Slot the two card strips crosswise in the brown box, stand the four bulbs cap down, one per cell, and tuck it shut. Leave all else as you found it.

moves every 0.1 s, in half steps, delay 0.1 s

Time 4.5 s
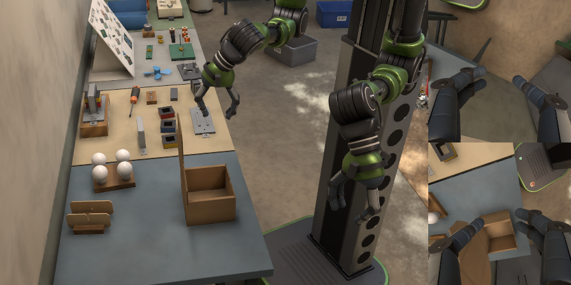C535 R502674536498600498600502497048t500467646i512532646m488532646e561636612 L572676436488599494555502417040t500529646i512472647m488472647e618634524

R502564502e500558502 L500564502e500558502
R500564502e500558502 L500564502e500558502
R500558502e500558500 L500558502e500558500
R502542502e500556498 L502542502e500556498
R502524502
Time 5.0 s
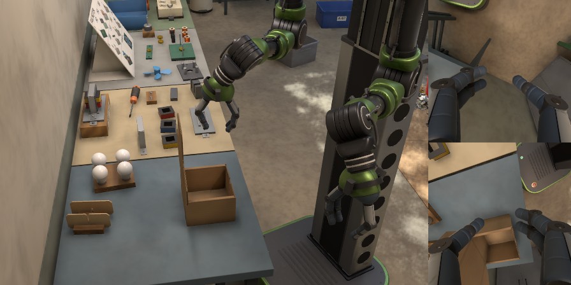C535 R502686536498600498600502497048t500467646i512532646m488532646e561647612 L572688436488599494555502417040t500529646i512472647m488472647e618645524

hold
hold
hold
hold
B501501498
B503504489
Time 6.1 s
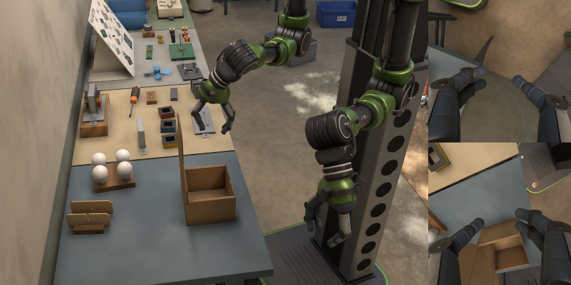C535 R498688542497600498599502484048t500467646i512532646m488532646e566650608 L554689433487599496543502410040t500529646i512472647m488472647e609648512

B518525427
B518524427
B518523430
B516521437
B514519446
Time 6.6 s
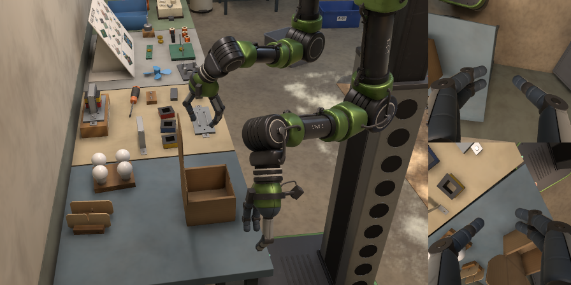C535 R491688554497600499591502458048t500467646i512532646m488532646e574650601 L516690434486599499518502402040t500529646i512472647m488472647e591648496

B510515457
B507510471
B503504487
hold
hold
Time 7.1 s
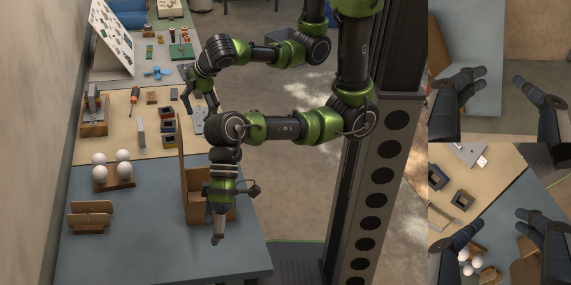C535 R488688560497600499586502448048t500467646i512532646m488532646e577650598 L500690438486599501507502400040t500529646i512472647m488472647e583648492

hold
hold
hold
L482502501502500500500
L462504502504500499500
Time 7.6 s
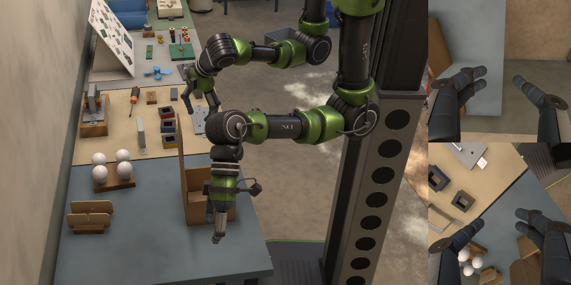C535 R489688560497600499586502448048t500467646i512532646m488532646e576650598 L500690438486599501507502400040t500529646i512472647m488472647e583648492

L424508508508500499500
L394512511512502496500
L369514519513502496500
L358512523515502493500
L353510528515502493500
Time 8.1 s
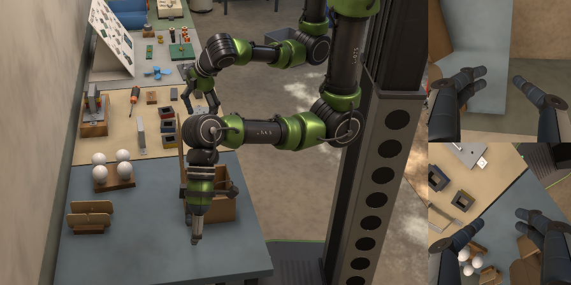C535 R489688560497600499586502448048t500467646i512532646m488532646e576650597 L483692440488599507507508401040t500529646i512472647m488472647e565650484

L353508532515500493500
L354504536515500493500
L356502540517500493500
L357500545517500493500
L360500551517498493500
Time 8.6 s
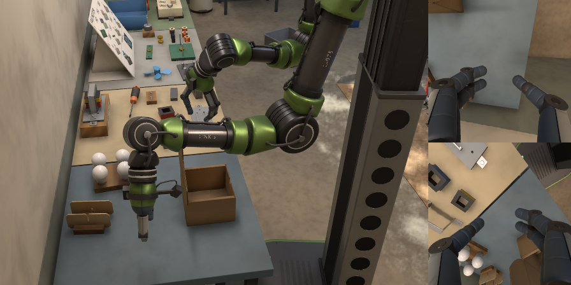C535 R489688560497600499586502448048t500467646i512532646m488532646e577650598 L454694446494598518507518402040t500529646i512472647m488472647e536644476

L367500564513498494500
L373502577510500496500
L385512592502502500500
L399522602494502503500
L419540602483502507500
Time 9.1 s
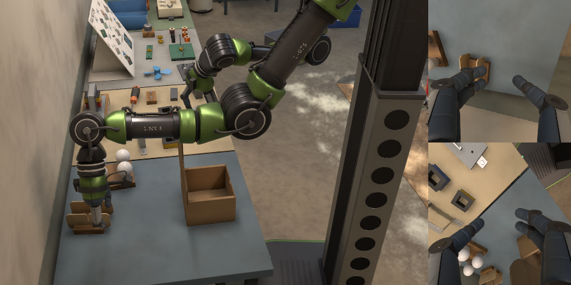C535 R488688560497600499586502448048t500467646i512532646m488532646e577650598 L428696460497597524508525403040t500529646i512472647m488472647e512632477

L440556595475502510500
L463558573473502510500
L482550550478504512500
L492532526485502508500
L498516512491502506500
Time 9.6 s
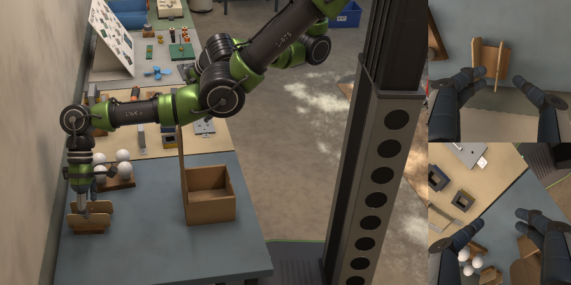C535 R489688560497600499586502448048t500467646i512532646m488532646e577650598 L418706475492599510505511401040t500529646i512472647m488472647e505626486

L501504504
hold
hold
hold
L504504499t500495500i500505500m500505500
L504510499
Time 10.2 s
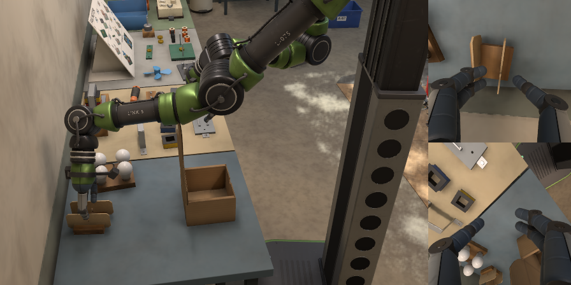C535 R489688560497600499586502448048t500467646i512532646m488532646e577650598 L417707476491599507505508400039t500529646i512472647m488472647e505626487

L506520501500502500500t500495500i500505500m500505500
L504528501t500495500i500505500m500505500
L504530501t500495500i500505500m500505500
L504530501500502500500t500495500i500505500m500505500
L504522501t500495500i500505500m500505500
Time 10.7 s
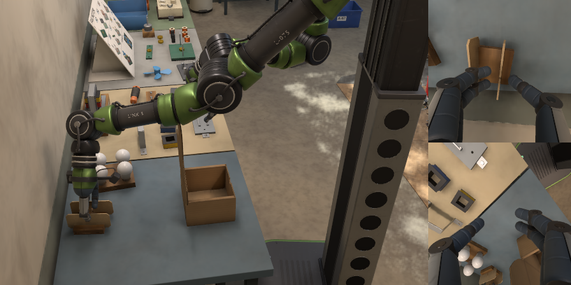C535 R489688560497600499586502448048t500467646i512532646m488532646e577650598 L418712476491599507504508400023t500521646i512480647m488480647e503624487

L504516499t500495500i500505500m500505500
L502508500t500495500i500505500m500505500
Lt500495500i500505500m500505500
Lt500495500i500505500m500505500
Lt500495500i500505500m500505500
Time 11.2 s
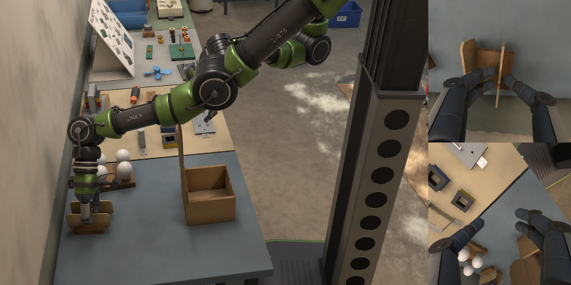C535 R489688560497600499586502448048t500467646i512532646m488532646e577650598 L418715476491599508503508400008t500513646i512487647m488487647e502623487

Lt500495500i500505500m500505500
Lt500495500i500505500m500505500
Lt500499500i500503500m500503500
Lt500496498i500503498m500503498
Lt500492496i500505497m500505497
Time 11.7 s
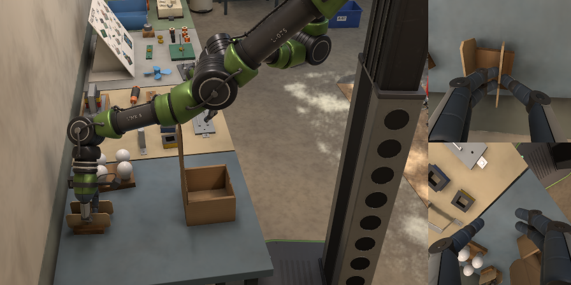C535 R489688560497600499586502448048t500467646i512532646m488532646e577650598 L418715476491599508503508400000t500509646i512492647m488492647e501623487

Lt500490495i500507497m500507497
Lm500507497
L504496501t500491496i500507497
L504488501
L504476499
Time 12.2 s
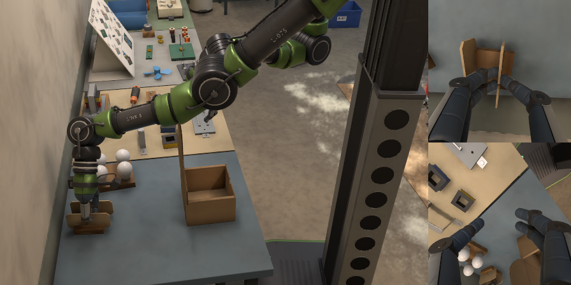C535 R489688560497600499586502448048t500467646i512532646m488532646e577650598 L418715476491599508503508400000t500508645i512492646m488492646e502623487

L506454497502500498500
L509432490503500493500
L520410476506502487500
L534398460509504478500
L555398440510506476500
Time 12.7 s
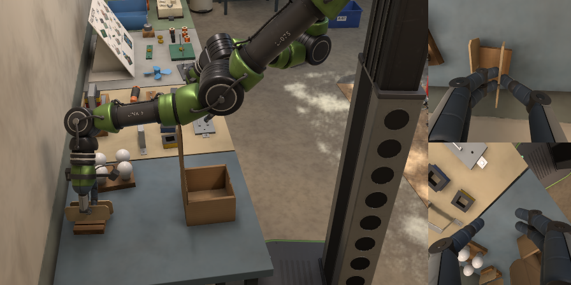C535 R489688560497600499586502448048t500467646i512532646m488532646e577650598 L419704474495599509503509401000t500508645i512492646m488492646e507627485

L575408425510506476500
L596428416511506478500
L610446413509506482500
L620464418506506487500
L629478422504506489500
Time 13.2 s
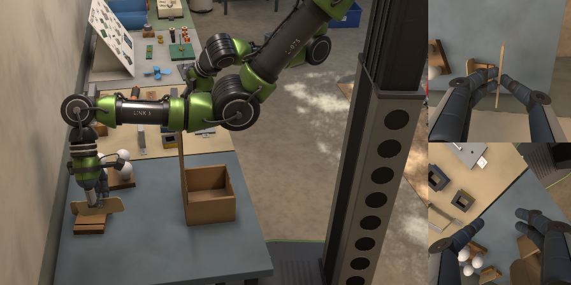C535 R489688560497600499586502448048t500467646i512532646m488532646e577650598 L435689459510598516501516401000t500508645i512492646m488492646e518635478

L635488431502506489500
L640496441
L644500450501506492500
L650502461
L652502473499506494500
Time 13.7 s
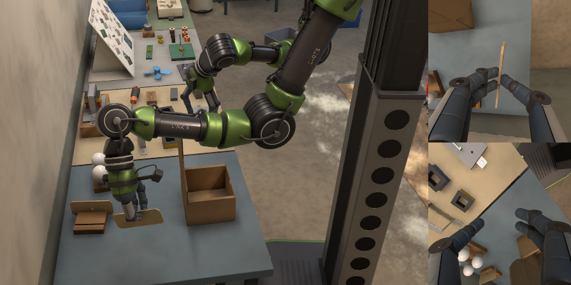C535 R489688560497600499586502448048t500467646i512532646m488532646e577650598 L462687446516597517498518402000t500508645i512492646m488492646e538645476

L652500487497506494500
L653498504497508494500
L649494520497510496500
L639488546498514500500
L623482571497518505500
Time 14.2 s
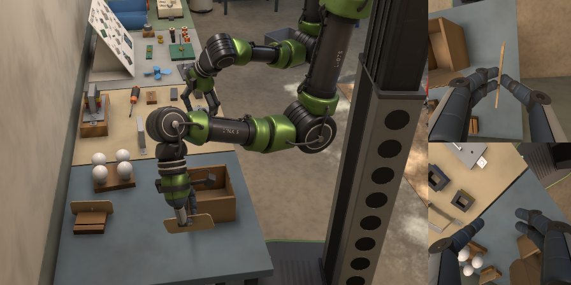C535 R489688560497600499586502448048t500467646i512532646m488532646e577650598 L491687445519597515494517402000t500508645i512492646m488492646e564650483

L593478600500522510500
L564478621500526514500
L532482637503528518500
L507488645503530520500
L488502648506528523500
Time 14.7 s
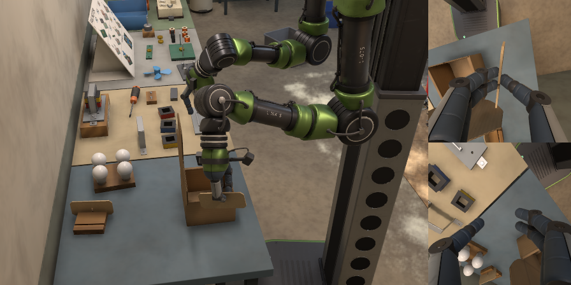C535 R489688560497600499586502448048t500467646i512532646m488532646e576650597 L506684466513599511477514404000t500508645i512492646m488492646e587648486

L477516646506528523500
L469536635506522523500
L465554619506516523500
L468568590503500520500
L474574563502482514500
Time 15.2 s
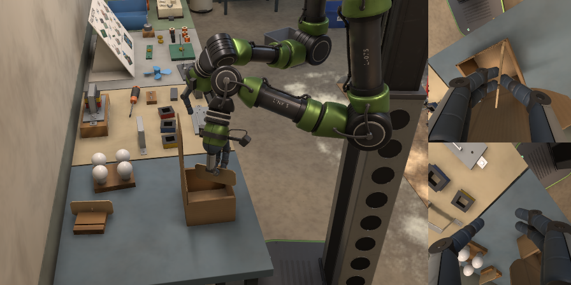C535 R489688560497600499586502448048t500467646i512532646m488532646e576650597 L500689492500599512460511409000t500508645i512492646m488492646e589647478

L480576538501466508500
L487574520501456504500
L492570511500450502500
L497564507500448502500
L498558502500448500500
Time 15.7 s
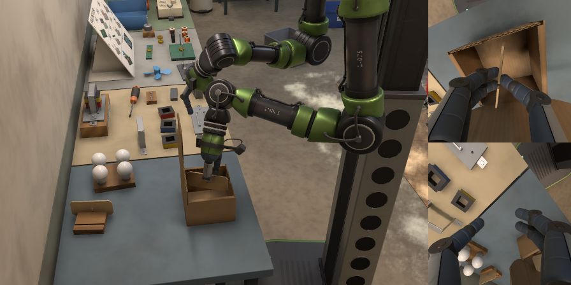C535 R489688560497600499586502448048t500467646i512532646m488532646e576650597 L497703498492599511483510402000t500508645i512492646m488492646e584648478

L500550502500450500500
L502540500500458500500
L502530502500468500500
hold
L502508500500490500500
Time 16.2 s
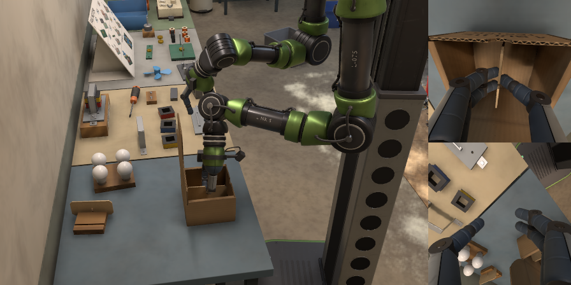C535 R489688560497600499586502448048t500467646i512532646m488532646e576650597 L496713499489599509513510401000t500508645i512492646m488492646e580649480

hold
hold
hold
L502504500
L502510500
L500514500
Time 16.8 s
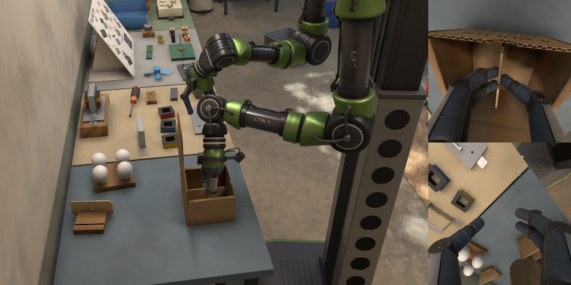C535 R489688560497600499586502448048t500467646i512532646m488532646e576650597 L496713498489599508515510402000t500508645i512492646m488492646e580649480

L500514500
L500512500
L502510500
hold
hold
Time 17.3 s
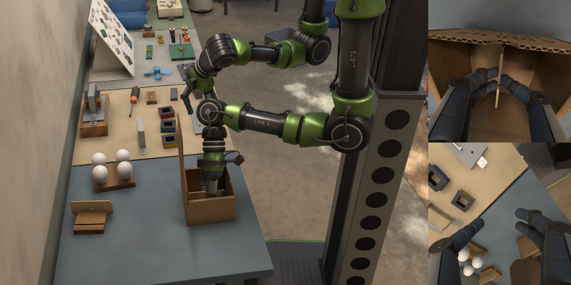C535 R489688560497600499586502448048t500467646i512532646m488532646e576650597 L496716498489599508515510402000t500508645i512492646m488492646e579649480

hold
Lt500504500i500497500m500497500
Lt500503499
Lt500503499i500497500m500497500
Lt500504499i500497499m500497499
Lt500506501i500496500m500496500
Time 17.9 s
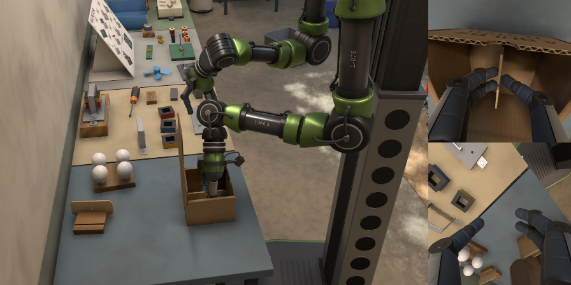C535 R489689560497600499586502448048t500467646i512532646m488532646e576650597 L496716498489599508515510402004t500511644i512490646m488489646e580649480

hold
Lt500502501
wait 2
L502492500t500504500i500495500m500495500
L502482500
L502466500500502500500
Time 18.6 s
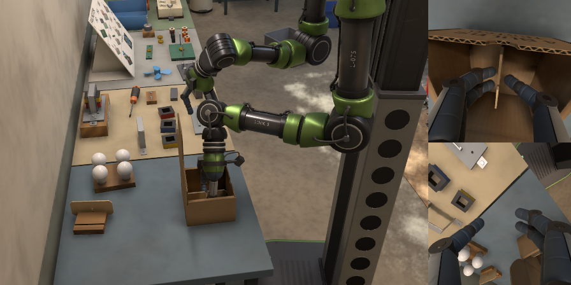C535 R489688560497600499586502448048t500467646i512532646m488532646e576650597 L496716498489599508515510402016t500518645i512484646m488484646e580649480

L502452500500506500500
L502436500500516500500
L501426494502524500500
L502418475506526497500
L502416451511522492500
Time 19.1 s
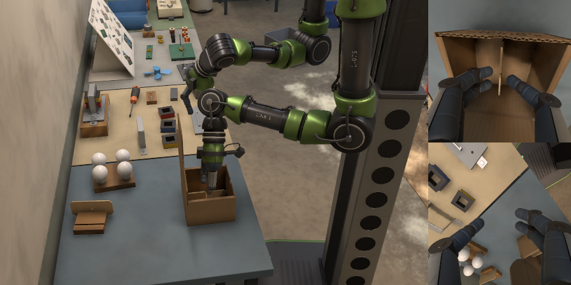C535 R489688560497600499586502448048t500467646i512532646m488532646e576650597 L496705498490599510506511401021t500520645i512481646m488481646e582648479

L503422418513512490500
L503436392512502488500
L506454373511496490500
L510468363509492490500
L511482358507490491500
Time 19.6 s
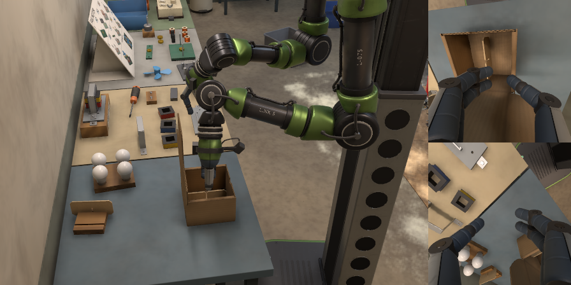C535 R489688560497600499586502448048t500467646i512532646m488532646e576650597 L496692480497598519502519402021t500520645i512481646m488481646e582649485

L511490356505490491500
L501498358503490491500
L486500363505490493500
L456500379505490495500
L423498403508492497500
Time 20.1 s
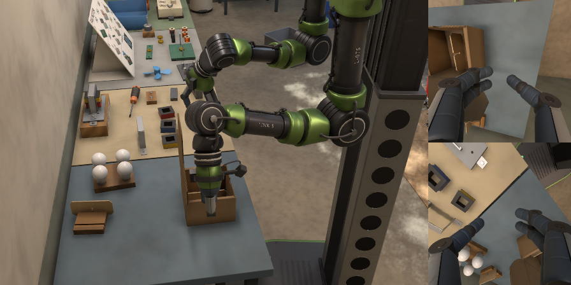C535 R489688560497600499586502448048t500467646i512532646m488532646e577650597 L496691453501597524509523403021t500520645i512481646m488481646e571650486

L395496438508496499500
L376492470508498499500
L367490501508500501500
L364488522506502501500
L365486540506502501500
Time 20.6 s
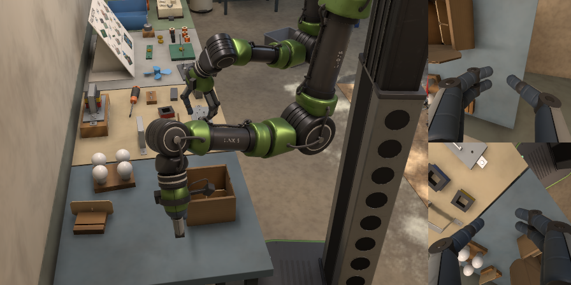C535 R488688560497600499586502448048t500467646i512532646m488532646e577650598 L472690444502595530512529405021t500520645i512481646m488481646e547647477

L367486552504502501500
L370488562502502502500
L373490569500504502500
L379496576498504502500
L382500584495502505500
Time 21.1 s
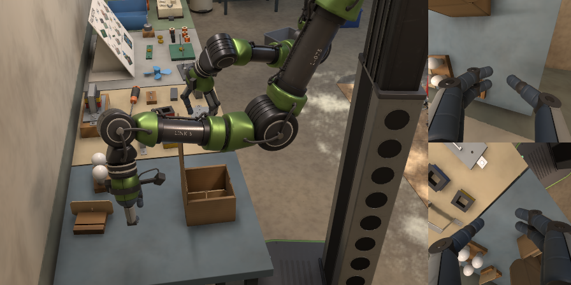C535 R489688560497600499586502448048t500467646i512532646m488532646e577650598 L449688454503595532510531405021t500520645i512481646m488481646e526640475

L389508591493502505500
L394516596489502506500
L405528599485502508500
L413542601480502511500
L427558601476502514500
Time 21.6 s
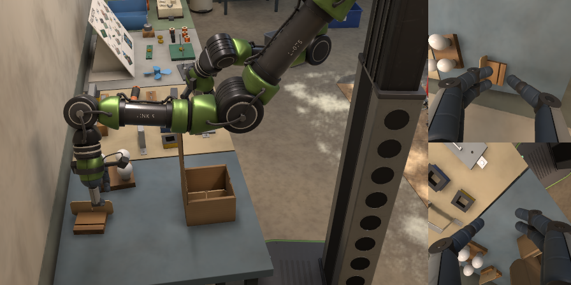C535 R489688560497600499586502448048t500467646i512532646m488532646e577650598 L427692472501597525508525403021t500520645i512481646m488481646e511631482

L440570595473502519500
L460568577475502518500
L477556556480504515500
L489534532
L497518517493502507500
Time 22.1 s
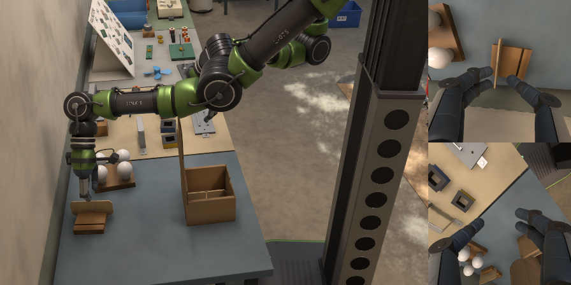C535 R489688560497600499586502448048t500467646i512532646m488532646e577650598 L416705488491599509504509400021t500520645i512481646m488481646e504625491

hold
L502500502
L502498500500500500500
hold
hold
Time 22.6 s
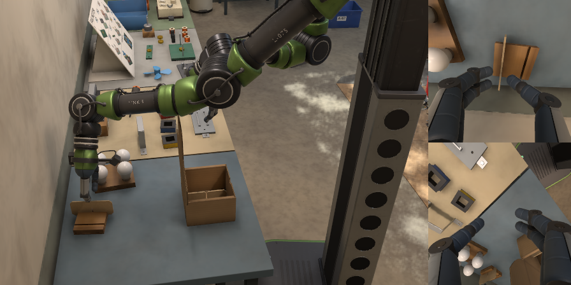C535 R489688560497600499586502448048t500467646i512532646m488532646e577650598 L416706488489599507504508400021t500520645i512481646m488481646e504625492

hold
L504504499
L504510499
L504520499
L504528499500502500500
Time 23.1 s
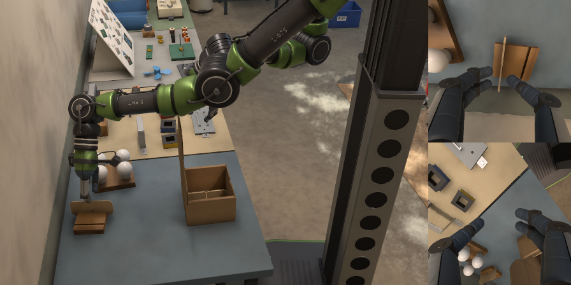C535 R489688560497600499586502448048t500467646i512532646m488532646e577650598 L416707488490599508504508400021t500520645i512481646m488481646e503624492

L502530500
L502530500
L502524500
L502516500
hold
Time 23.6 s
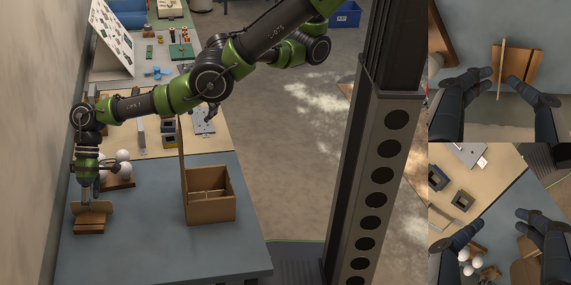C535 R489688560497600499586502448048t500467646i512532646m488532646e577650598 L416713488490599508503508400021t500520645i512481646m488481646e500621492

L504502499
hold
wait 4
L504496499
hold
hold
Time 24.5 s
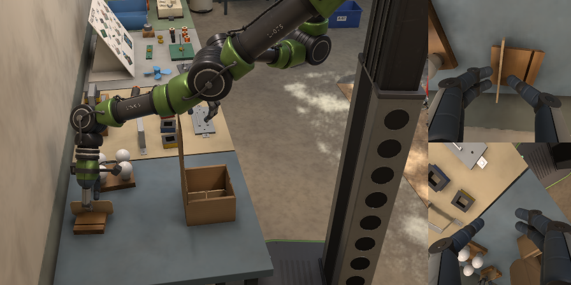C535 R489688560497600499586502448048t500467646i512532646m488532646e577650598 L416714488490599508503508400021t500520645i512481646m488481646e500621492

hold
hold
R498500498 Lt500496500i500504500m500504500
R493500497
R485502494 Lt500496500m500504500
R477504494 Lt500496500i500504500m500504500
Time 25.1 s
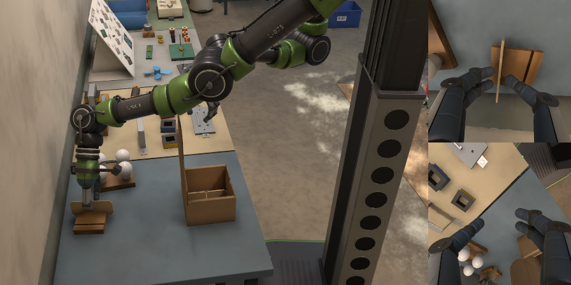C535 R488689560497600499586502448048t500467646i512532646m488532646e576650597 L416714488490599508503508400014t500516645i512485646m488485646e500621492

R470504491500500502500 Lt500496500i500504500m500504500
R468504491 Lt500496500i500504500m500504500
R468504489 Lt500496500i500504500m500504500
R466504489500498502500 Lt500496500i500504500m500504500
R466506489 Lt500496500i500504500m500504500
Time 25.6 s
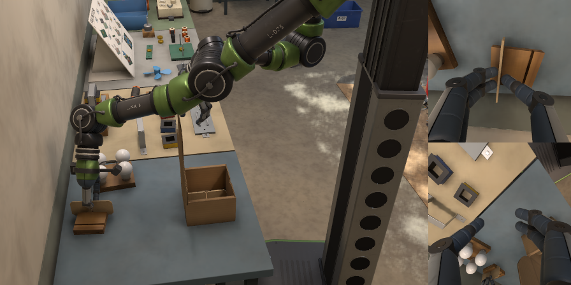C535 R481690558497600499586503449048t500467646i512532646m488532646e571650594 L416714488490599508503508400002t500510645i512490646m488490646e500621492

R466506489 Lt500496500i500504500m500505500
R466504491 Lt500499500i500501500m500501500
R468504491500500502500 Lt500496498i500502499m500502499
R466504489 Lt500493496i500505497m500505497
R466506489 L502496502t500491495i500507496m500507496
